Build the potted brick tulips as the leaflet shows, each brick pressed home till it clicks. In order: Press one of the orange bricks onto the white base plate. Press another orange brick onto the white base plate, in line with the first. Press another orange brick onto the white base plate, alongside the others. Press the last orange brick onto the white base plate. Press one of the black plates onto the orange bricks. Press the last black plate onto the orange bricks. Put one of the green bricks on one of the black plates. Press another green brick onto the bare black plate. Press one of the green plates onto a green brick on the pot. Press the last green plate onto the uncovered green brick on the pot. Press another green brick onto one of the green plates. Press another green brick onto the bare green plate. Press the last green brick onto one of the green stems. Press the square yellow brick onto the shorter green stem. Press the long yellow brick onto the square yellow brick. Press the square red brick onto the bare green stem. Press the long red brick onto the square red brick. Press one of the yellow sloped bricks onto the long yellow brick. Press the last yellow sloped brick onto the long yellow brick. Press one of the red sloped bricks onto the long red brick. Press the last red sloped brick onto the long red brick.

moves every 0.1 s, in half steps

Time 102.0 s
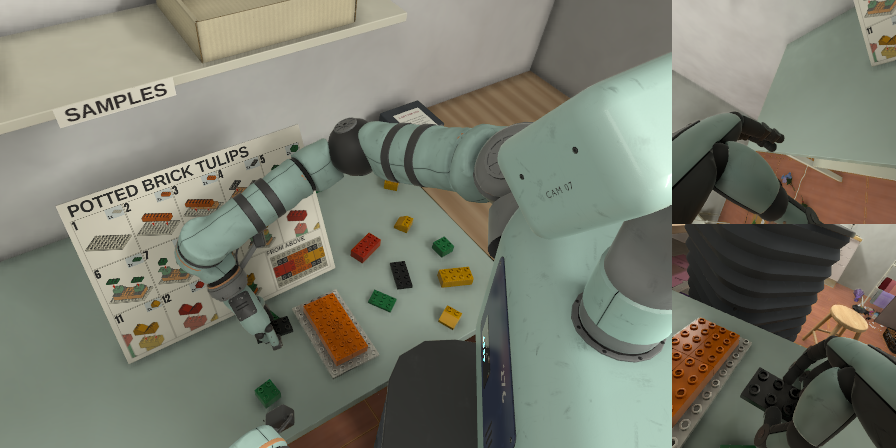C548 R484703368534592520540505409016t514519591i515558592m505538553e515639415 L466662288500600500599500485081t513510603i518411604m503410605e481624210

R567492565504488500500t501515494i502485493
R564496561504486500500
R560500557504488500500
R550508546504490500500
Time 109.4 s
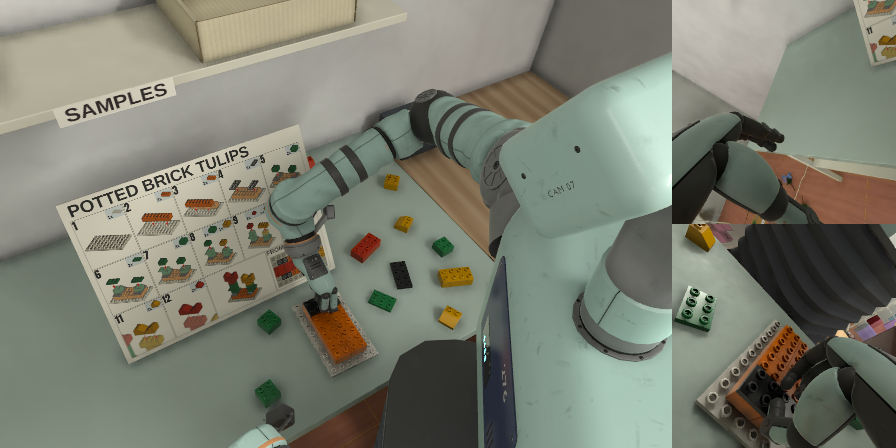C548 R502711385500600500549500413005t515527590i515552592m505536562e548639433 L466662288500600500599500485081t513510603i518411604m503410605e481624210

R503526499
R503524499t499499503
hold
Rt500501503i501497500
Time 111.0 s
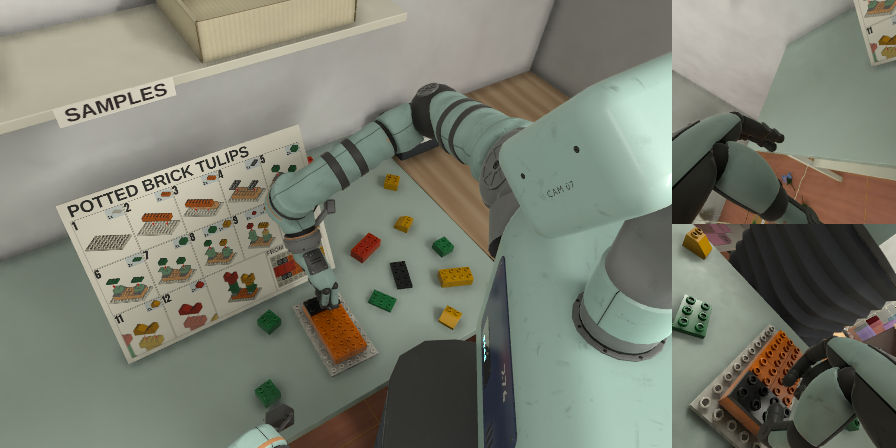C548 R502707385500600500549500413011t514522590i514556591m506536563e548636434 L466662288500600500599500485081t513510603i518411604m503410605e481624210

R503514499t500502500i500498500
R503510499t501504499i501497499m500500499
R500502500t500502500i500498500m500501500
Rt501504499i501497499m500500499
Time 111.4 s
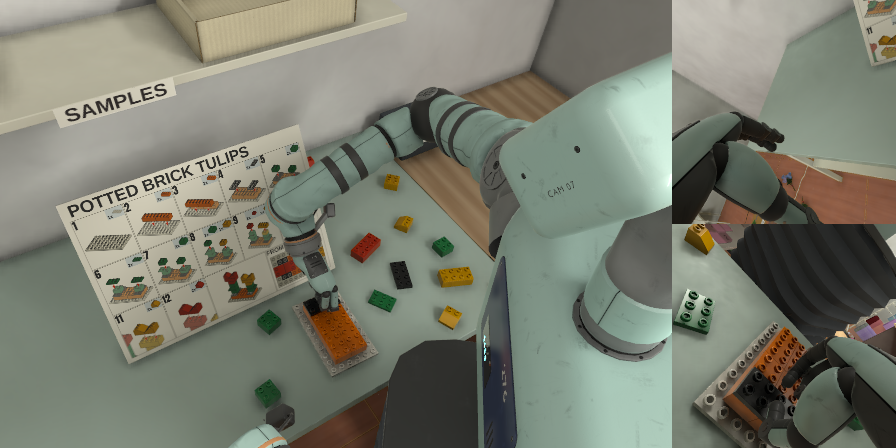C548 R502709385500600500549500413008t514525590i515554591m506536562e548638433 L466662288500600500599500485081t513510603i518411604m503410605e481624210

Rt501508497i501492497m500500498
Rt500501501i500499501m499500500
Rt500501500i500498500
Rt499497502i499503502m500500501
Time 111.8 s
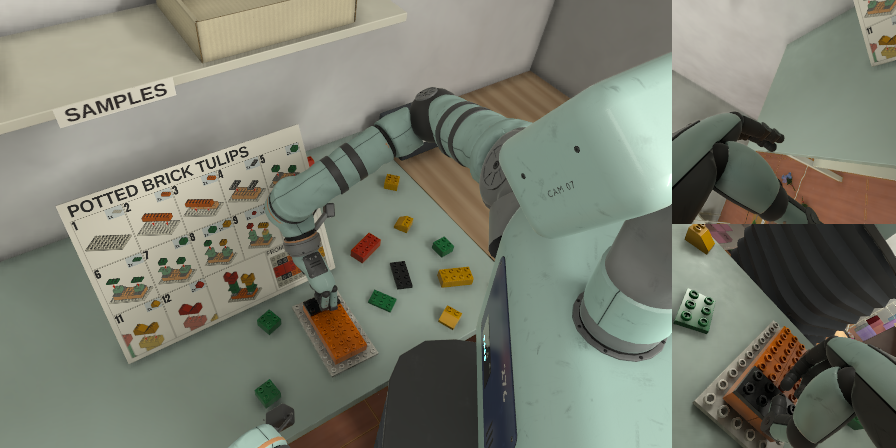C548 R502709385500600500549500413003t515528590i515551591m505536562e548638433 L466662288500600500599500485081t513510603i518411604m503410605e481624210

R503504499t500498501m500500501
R503514499
R501524498
R501530498
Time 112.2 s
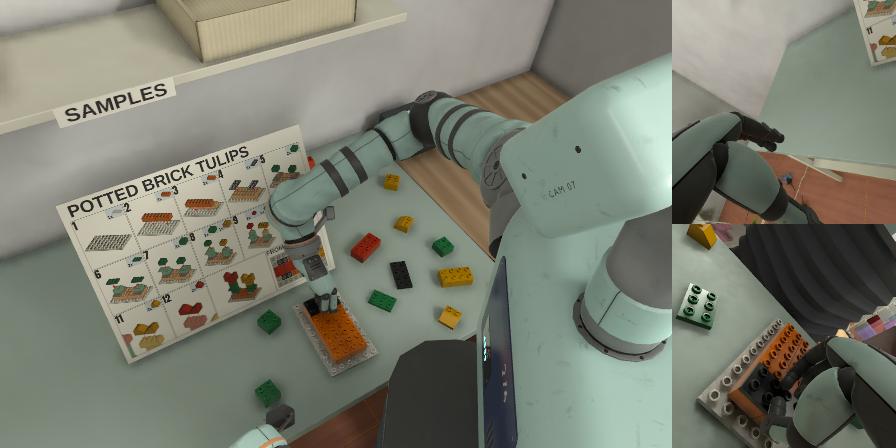C548 R502711385500600500549500413004t515528588i515553591m505536562e548639432 L466662288500600500599500485081t513510603i518411604m503410605e481624210

R504526497
R504524500i500499501
Rt500504502i501494499m500500498
Rt501509499i502489496m500500497
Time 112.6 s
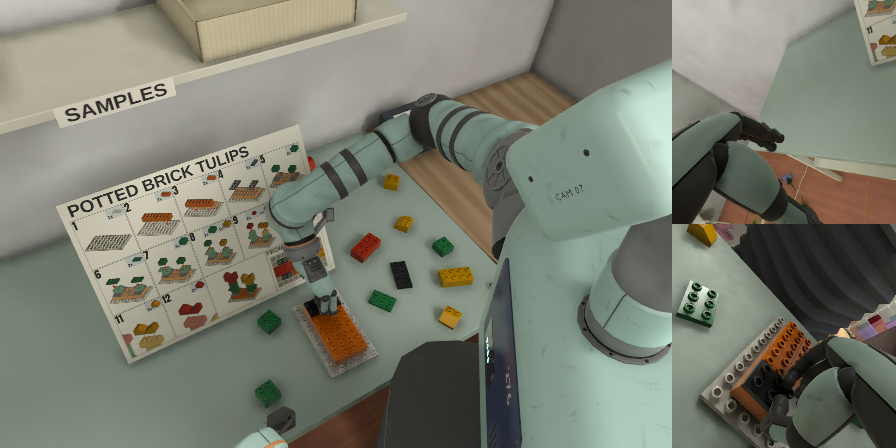C548 R502712385500600500549500413004t515528586i515553590m505536562e547640432 L467662288500600500599500485081t513510603i518411604m503410605e481624210

R504520500t501512498i503486494
R503502502i502487495m500500497
R505480503
R502464501t499500502i498498499m500500499
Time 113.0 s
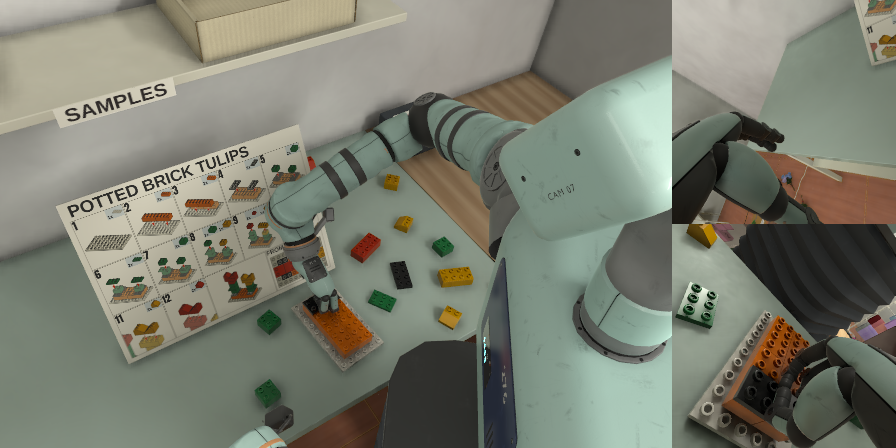C548 R502711385500600500549500413000t516535586i517545588m505536558e548639433 L466663288500600500599500485081t513510603i518411604m503410605e481624210

R503466499t499492504i499505502m500500502
R504478497t498487505i498511503m500500504
Rt498487505i498512503
Rt499491502
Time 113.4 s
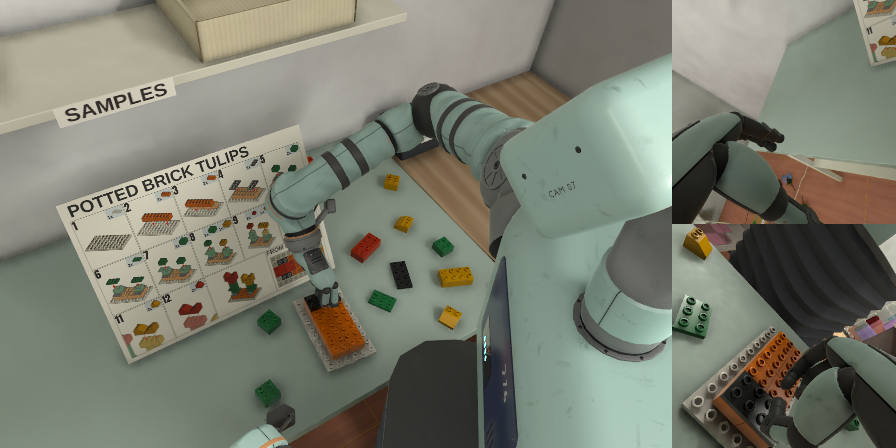C548 R502706385500600500549500413007t515525591i515554591m505536561e548636434 L467662288500600500599500485081t513510603i518411604m503410605e481624210

Rt500496500i500503501
Rt500499499
R506494501500494500500t499496500i499504500
R520482509500480500500t499491501i499509500
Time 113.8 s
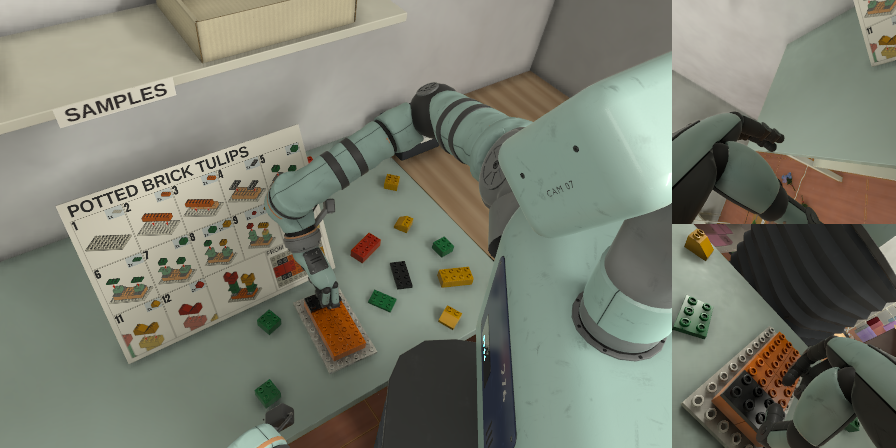C548 R502706386500600500551500414013t514521590i515558592m505536562e548636434 L466662288500600500599500485081t513510603i518411604m503410605e481624210

R531476515500470500500t498490500i498510499
R538482519500466500500i499507500
R540490523500464500500t500497500
R542494524500464500500t500499500
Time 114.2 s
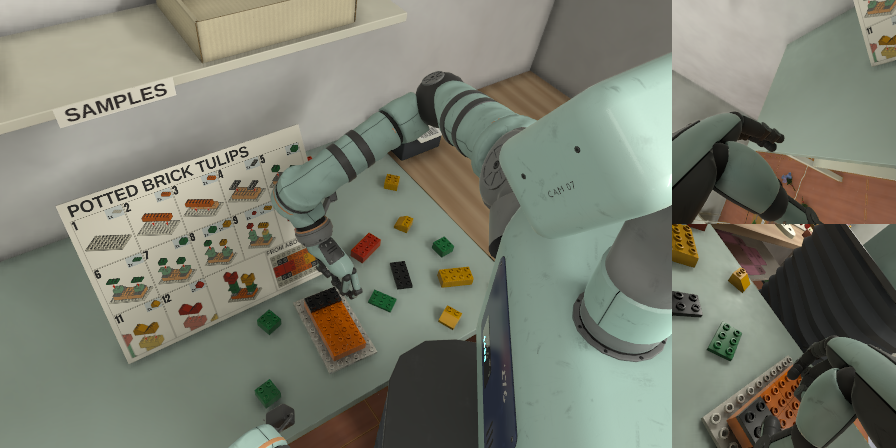C548 R510703390499600499571500430027t512512591i513567592m505536562e550631436 L466662288500600500599500485081t513510603i518411604m503410605e481624210

R545498523501464498500
R545500523501464498500
R542500524500466500500
R542500524500466500500
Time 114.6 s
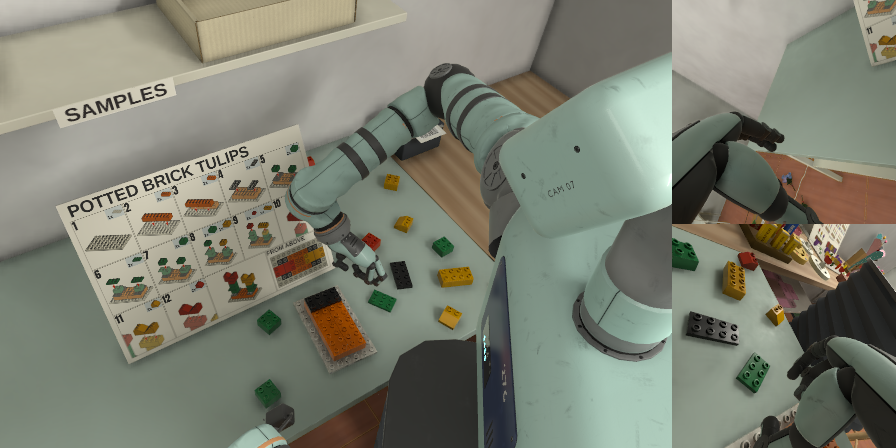C548 R519703396500600499588500452027t513512591i513567592m505536562e553628438 L466662288500600500599500485081t513510603i518411604m503410605e481624210

R543502522501464498500
R543504522501464498500
R541504521500464500500
R541506521502466501500
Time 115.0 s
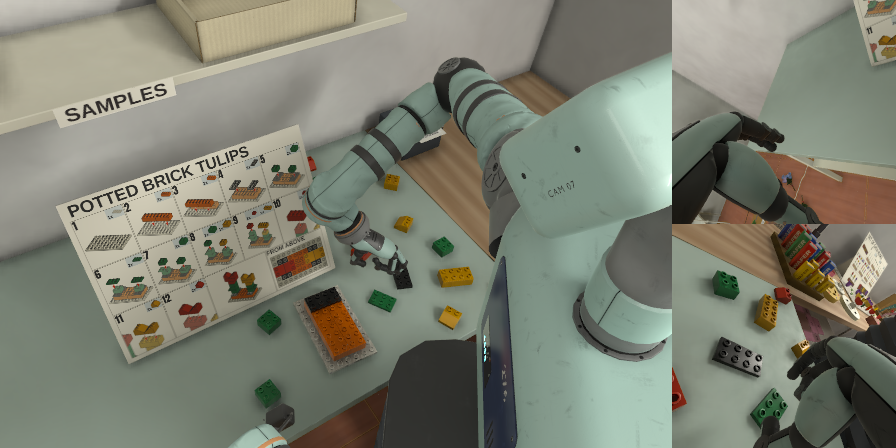C548 R528704401500600499598500478027t513512591i513567592m505536562e557626439 L466662288500600500599500485081t513510603i518411604m503410605e481624210

R543508522502466501500
R543508522501464498500
R540510523501464498500
R535518520500466500500
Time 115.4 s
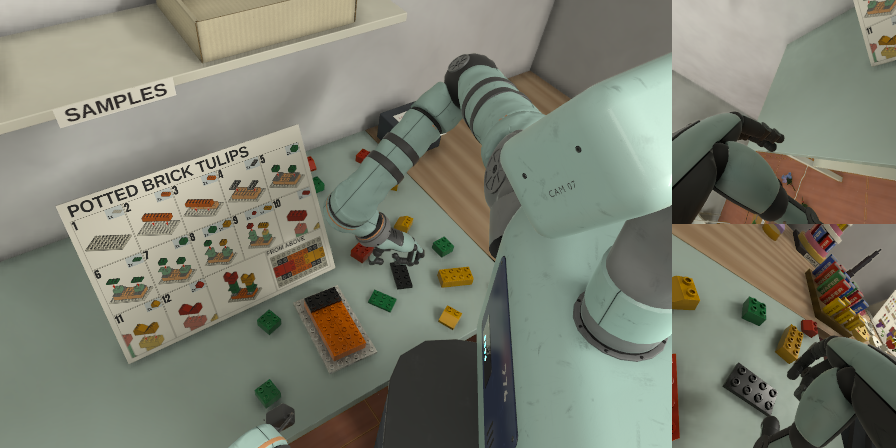C548 R537707406500600500600500505027t513512591i513567592m505536562e562624439 L466662288500600500599500485081t513510603i518411604m503410605e481624210

R529518514500472500500
R517508507502484501500
hold
hold
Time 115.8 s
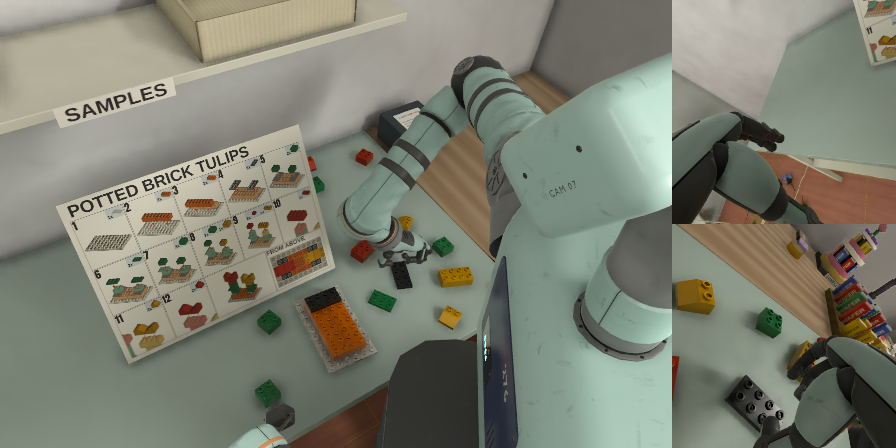C548 R541710408500600500598500519027t513512591i513567592m505536562e564625439 L466662288500600500599500485081t513510603i518411604m503410605e481624210

hold
hold
R504514497
R505532496
R504534497
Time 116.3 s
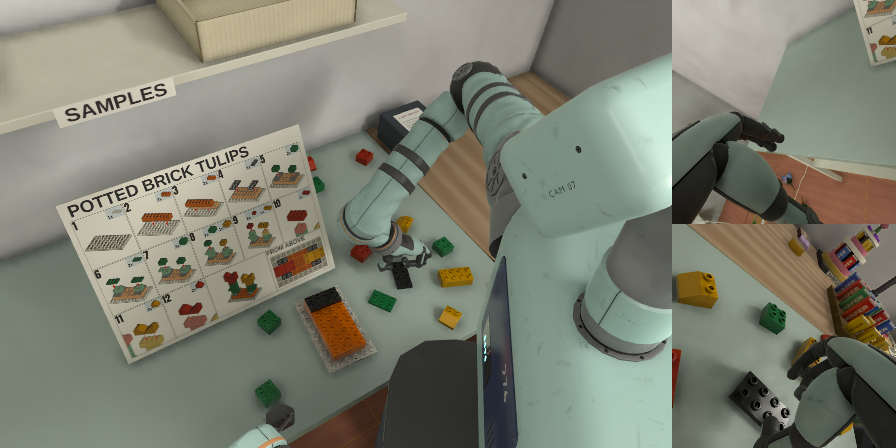C548 R541714408500600500598500519027t513512591i513567592m505536562e564628438 L466662288500600500599500485081t513510603i518411604m503410605e481624210

R501528498e505532491
R501520498
R503514499t501503500i501497500
R501508498t501505500i501495500
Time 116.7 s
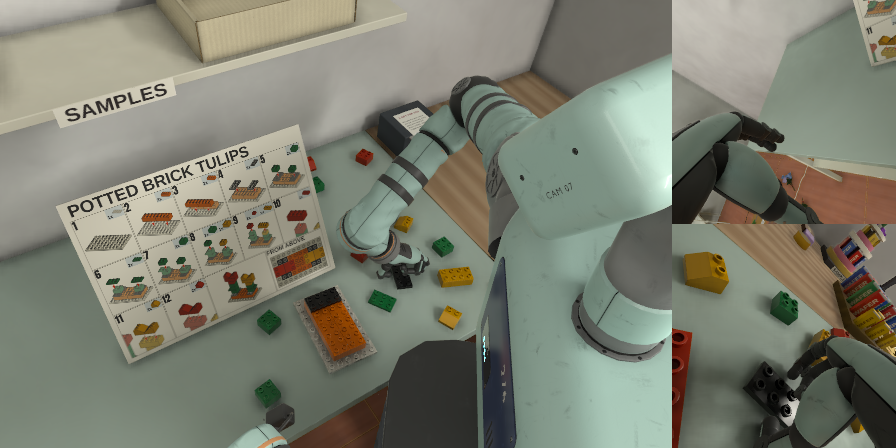C548 R542719408500600500598500519027t513512591i513567592m505536562e565634437 L466662288500600500599500485081t513510603i518411604m503410605e481624210

R501504498
Ri500495500
Rt500502500i500495500
hold
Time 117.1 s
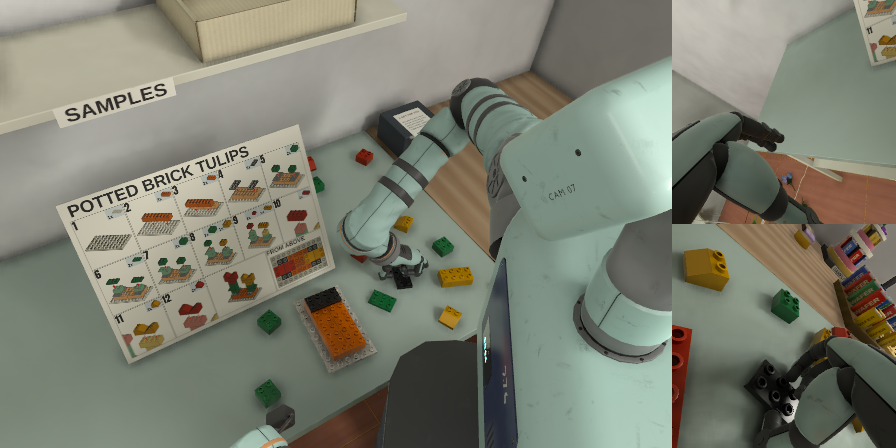C548 R542719408500600500598500519020t514516591i514562591m505536562e565634437 L466662288500600500599500485081t513510603i518411604m503410605e481624210

Rt500497500i501496501
Rt500496500i501496501
Ri501496501
Ri500496500
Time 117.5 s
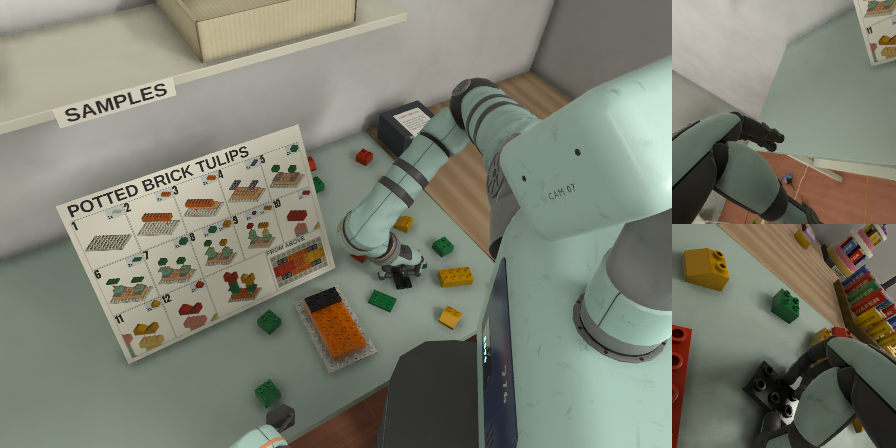C548 R542720408500600500598500519020t513514590i515558591m505536562e565634437 L466662288500600500599500485081t513510603i518411604m503410605e481624210

Ri500496500
Ri500498500
Rt500505500i500496499m500500499
Rt501511498i502491496m500500497
Rt501516497i502487494
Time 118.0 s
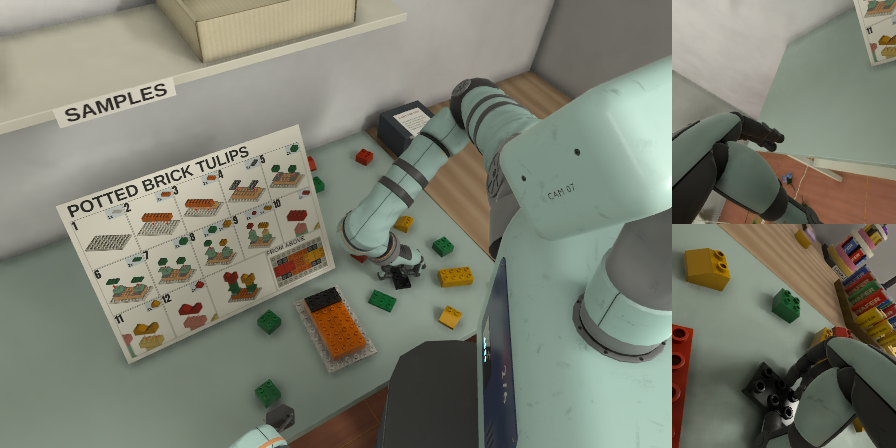C548 R541720408500600500598500519018t513516590i515556591m505536561e565634437 L466662288500600500599500485081t513510603i518411604m503410605e481624210

R503498499m500500497
Rt501515495i503484492m500500497
hold
Ri503483492m500500497
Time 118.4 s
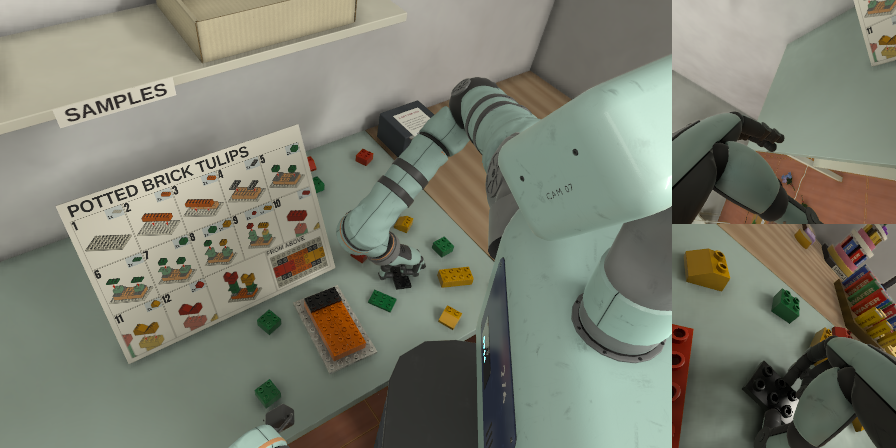C548 R541719408500600500598500519016t514517591i515557592m505537557e565634437 L466662288500600500599500485081t513510603i518411604m503410605e481624210

hold
hold
R503492499m500500498
R503486499
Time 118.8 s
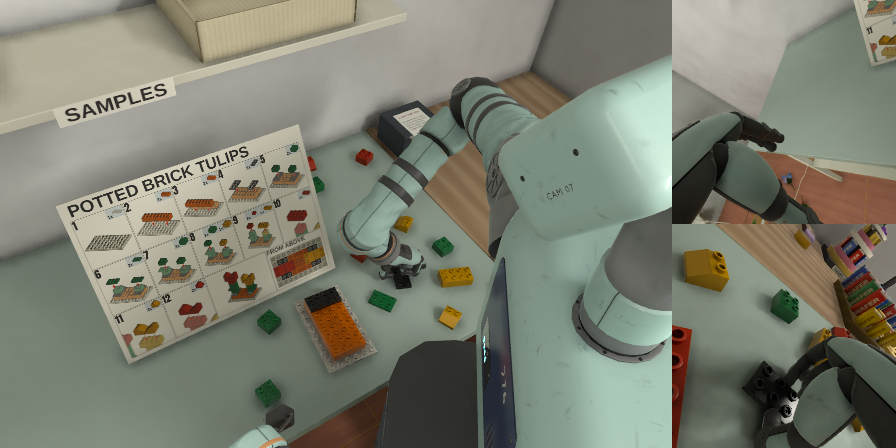C548 R542719408500600500598500519016t514518591i514557592m505537555e565633437 L466662288500600500599500485081t513510603i518411604m503410605e481624210

R500480500
R501476498m500501499
R501472498
R501474498
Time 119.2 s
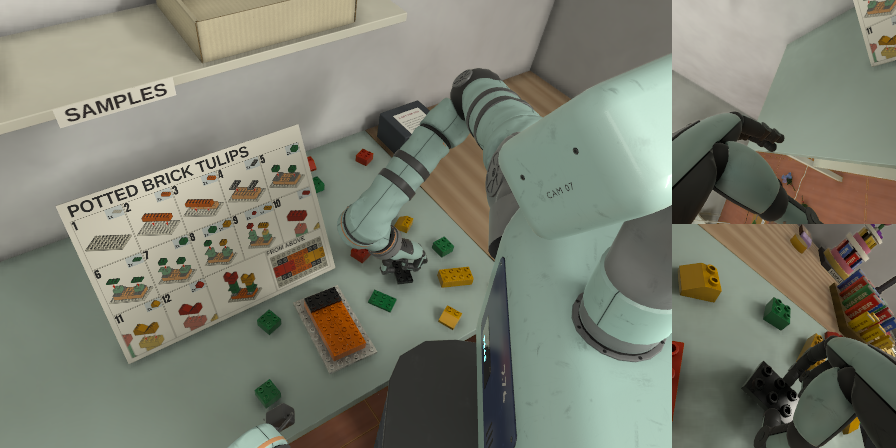C548 R541714408500600500598500519017t514518592i514557592m505537553e565630438 L466662288500600500599500485081t513510603i518411604m503410605e481624210

R503484499
hold
hold
R493482487500516500500
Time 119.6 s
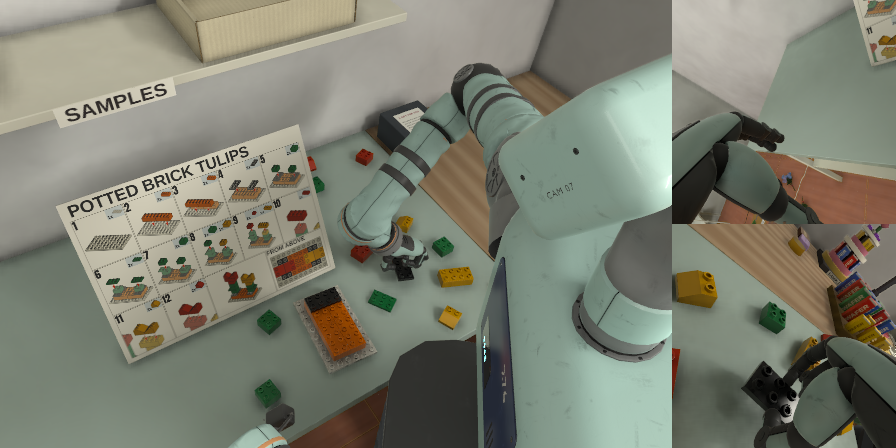C548 R542713408500600500598500519017t514518592i514557592m505537553e565628438 L466662288500600500599500485081t513510603i518411604m503410605e481624210

R484468475500530500500
R477470467501536498500
R474480460501538498500
R472486459500536500500
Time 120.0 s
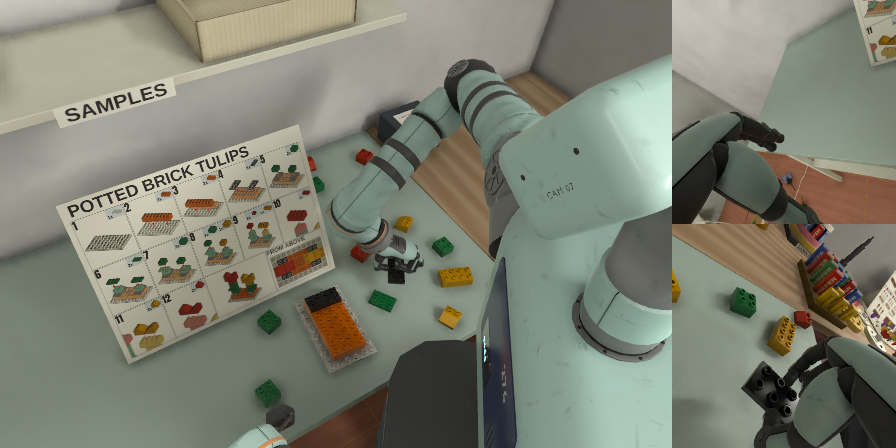C548 R537707401501600501600499492017t514518592i514557592m505537553e561627439 L466662288500600500599500485081t513510603i518411604m503410605e481624210

R473488458500536500500
R472492457500538500500
R472494457500536500500
R472494457500536500500
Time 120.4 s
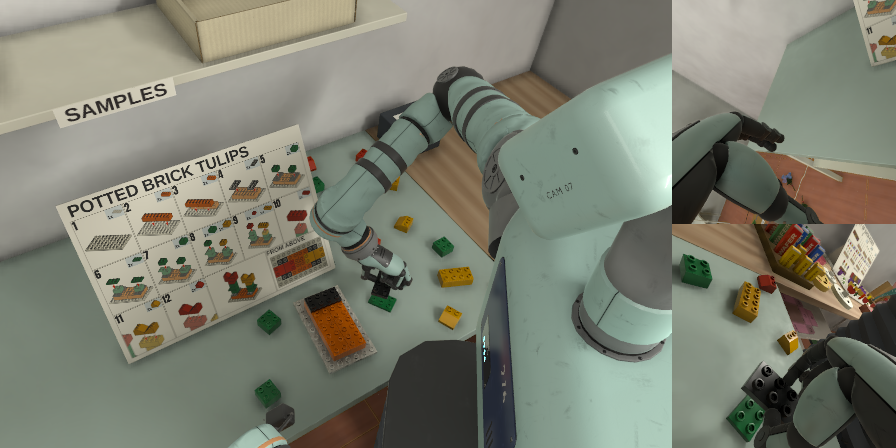C548 R530706392501600501594499465017t514518592i514557592m505537553e556630437 L466662288500600500599500485081t513510603i518411604m503410605e481624210

R472494457500536500500
R472496457500536500500
R473498458500538500500
R473500458500538500500
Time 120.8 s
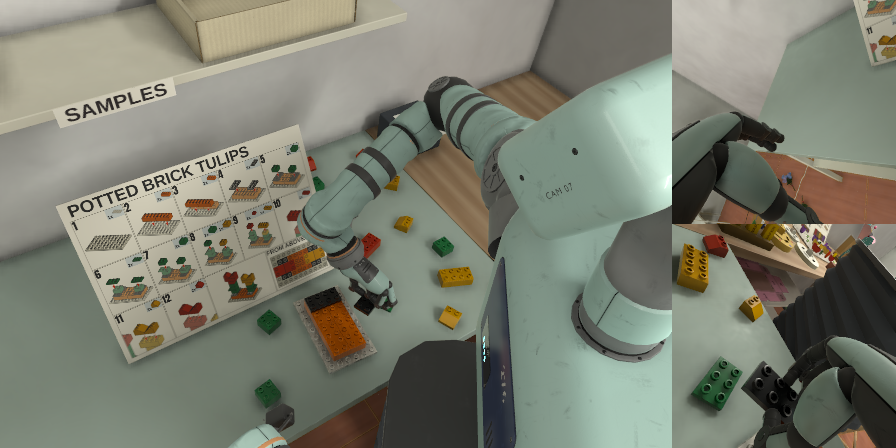C548 R524705383502600501582499443017t514518592i514557592m505537553e553634436 L466662288500600500599500485081t513510603i518411604m503410605e481624210

R472500457500536500500
R472502459500536500500
R473504458499536502500
R474508460499536502500
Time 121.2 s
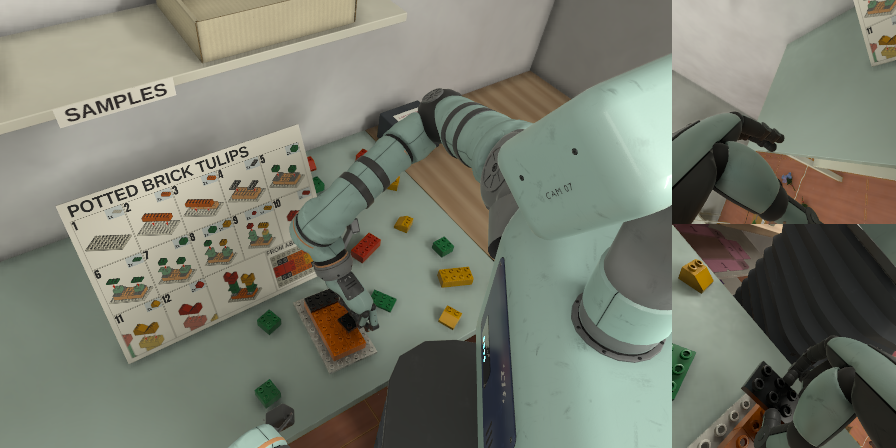C548 R517707373503600501560499420017t514518592i514557592m505537553e551639433 L466662288500600500599500485081t513510603i518411604m503410605e481624210

R477510464500534500500
R488506477500520500500e504522489
hold
hold
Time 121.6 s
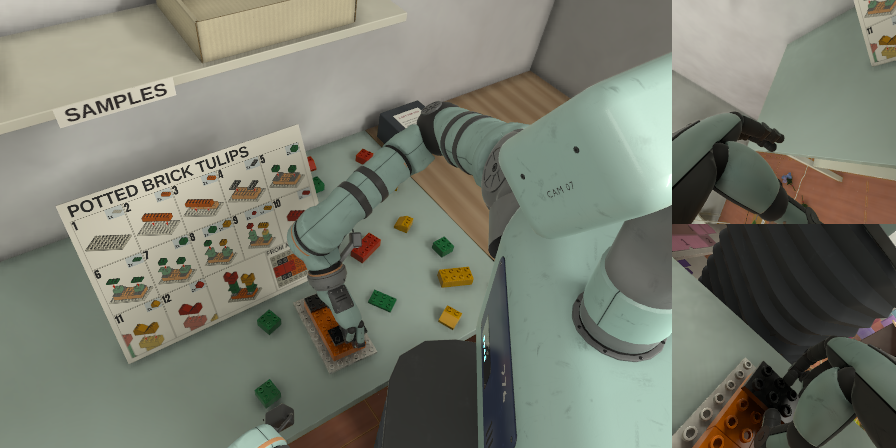C548 R514708368503600500546499411017t514518592i514557592m505537553e552643431 L466662288500600500599500485081t513510603i518411604m503410605e481624210

R502498501499500502500
R500498500
hold
R502498497
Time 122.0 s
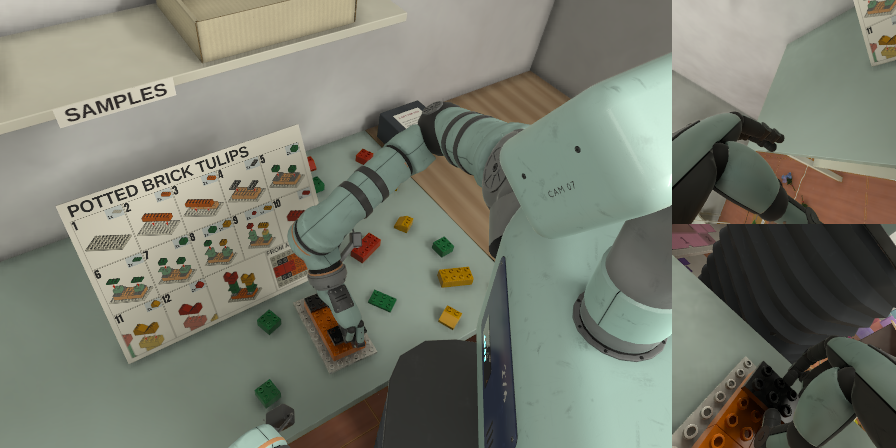C548 R513709368503600500546499411017t514518592i514557592m505537553e552643431 L466662288500600500599500485081t513510603i518411604m503410605e481624210

R502506492
R502514488
R501514487503500499500t499514494i503482491m500500499
R500508488
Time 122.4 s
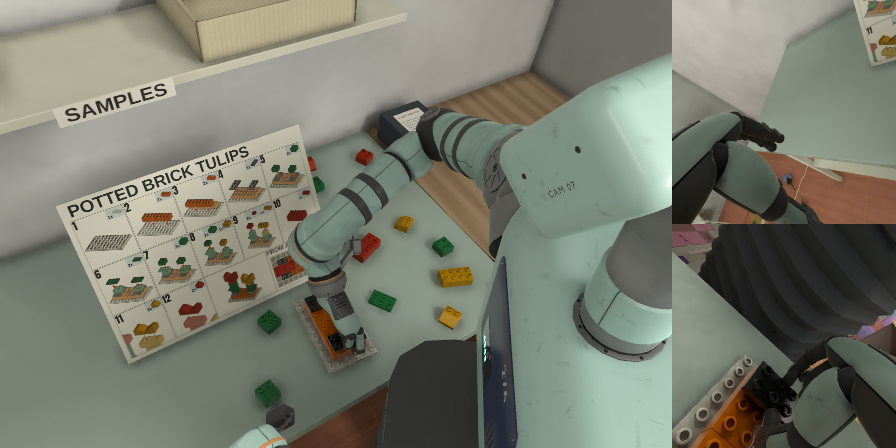C548 R513711366503600501546499411017t514518592i515557592m505538553e551646430 L466662288500600500599500485081t513510603i518411604m503410605e481624210

R501502494500500500500
hold
hold
R504494497500502500500
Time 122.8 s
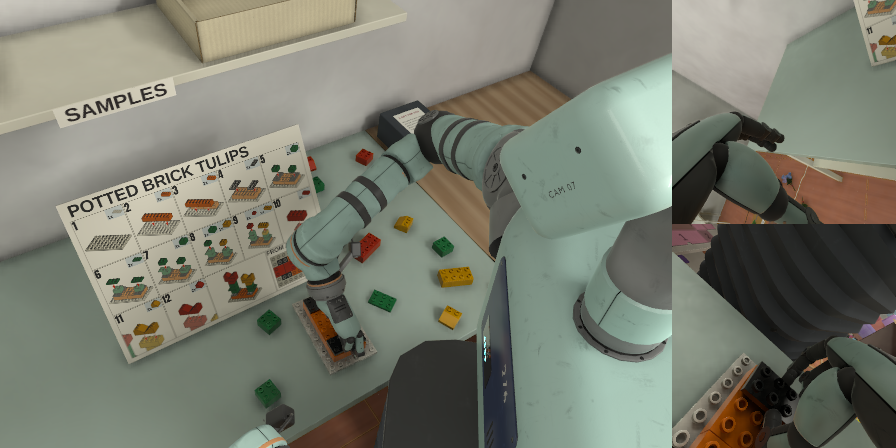C548 R513712365503600500546499411017t513518592i515557592m505537552e551646429 L466662288500600500599500485081t513510603i518411604m503410605e481624210

R504488497500504500500
R503492499
R503502499500502500500
R501504498
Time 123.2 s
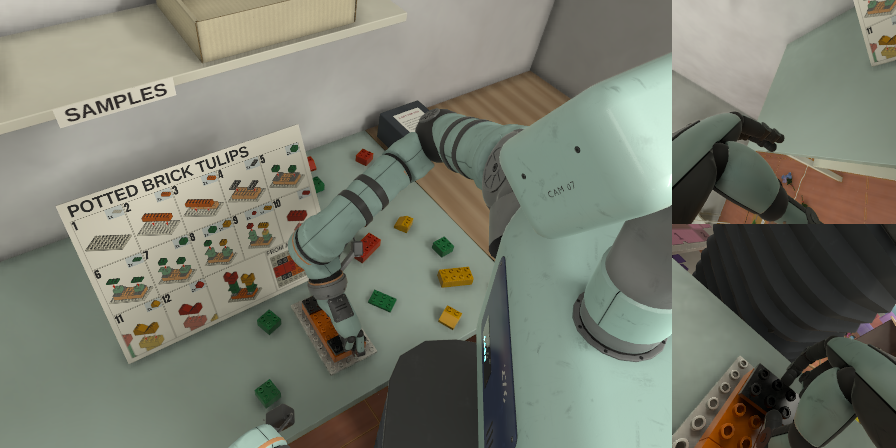C548 R514711365503600500544499410016t512518592i516556593m505537552e551646430 L466662288500600500599500485081t513510603i518411604m503410605e481624210

R500506500
hold
R503502499
hold
hold
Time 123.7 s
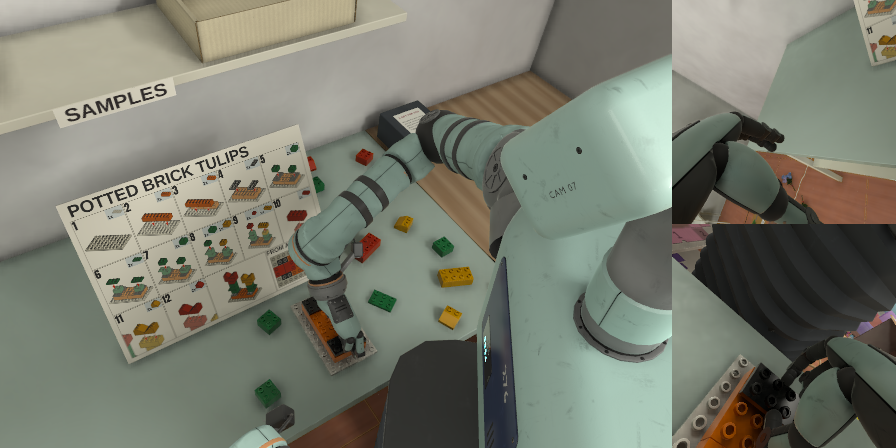C548 R513711365503600500544499410016t512518592i516557593m505537552e551646430 L466662288500600500599500485081t513510603i518411604m503410605e481624210

R502510501
R502516501t501511496i501487494
R502510501t500504499i500495499
R503504499t500499500i500500501
